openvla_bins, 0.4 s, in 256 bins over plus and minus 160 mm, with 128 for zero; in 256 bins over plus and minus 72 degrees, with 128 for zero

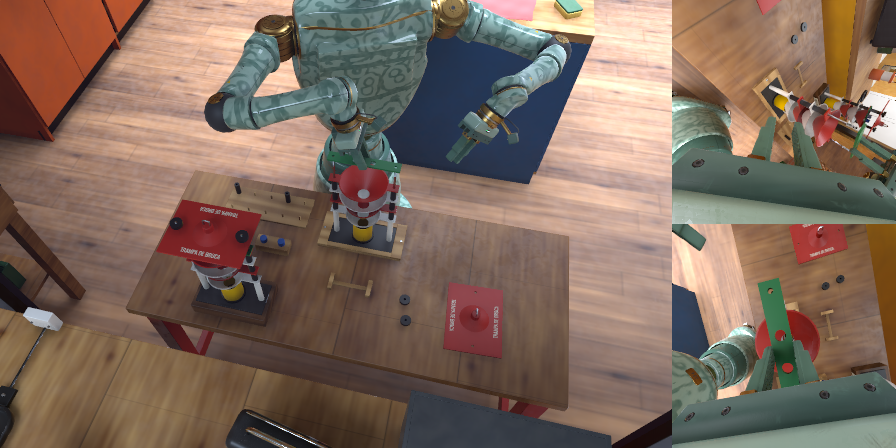R 68 -159 1345, 32 60 73, -24 80 -55, 27. L 313 -177 1429, -57 71 41, -64 -7 -77, 24. Base. Camera 1365, -3 -57 -82

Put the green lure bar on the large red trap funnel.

128 134 135 128 129 128 39 128 128 128 128 128 128 56 128 128 128
